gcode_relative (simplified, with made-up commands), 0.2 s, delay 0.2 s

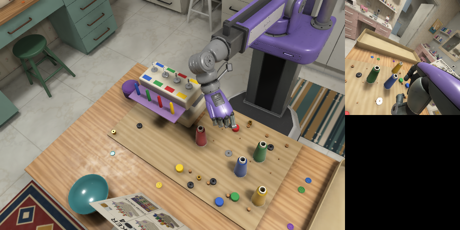R 637 64 217, -3 12 -99, 58 81 8, 20, tips 17 21 105, 17 75 105, 6 37 87, -9 31 78, -18 32 70. Base. Camera 1132 288 1037, -42 -40 -81, -56 82 -11

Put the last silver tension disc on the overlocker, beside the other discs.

G91 G1 X3.6 Y9.1 Z-43.7 A-1.0 B-1.5 C4.6 S19.9
